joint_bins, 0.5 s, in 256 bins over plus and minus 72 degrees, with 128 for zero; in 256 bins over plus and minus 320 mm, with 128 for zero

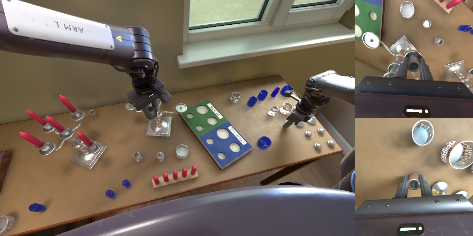R joints 74 63 -124 44 -48 26 -125, 412 -644 806, 0 0 -100, 49 -87 0, 25. L joints 121 -1 -133 89 -46 31 -150, 492 -10 1009, 0 0 -100, -48 88 0, 25. Torso joints 800. Base. Camera 124 -21 1498, 54 -13 -83, -23 -97 0

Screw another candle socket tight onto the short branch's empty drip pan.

128 128 128 128 128 128 128 1 128 128 127 128 129 128 125 94 128 128 128 128
